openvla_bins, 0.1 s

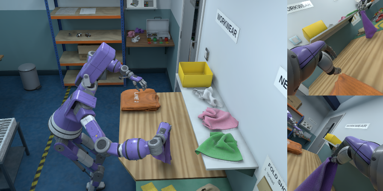R 131 206 1524, 29 19 94, 27 -96 11, 0, tips 16 39 125, 22 54 127, 4 53 126, -12 47 121. L -19 -51 2113, 41 88 25, -71 13 69, 41, tips 16 -19 125, 21 -74 126, 4 -75 125, -13 -75 121. Base. Camera 2141, 1 -83 -56

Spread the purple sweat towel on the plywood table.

124 130 140 125 126 128 0 128 128 128 128 128 128 128 128 128 128 128 128 128 127 129 128 128 128 108 128 128 128 128 128 128 128 128 128 128 128 128 128 128 128
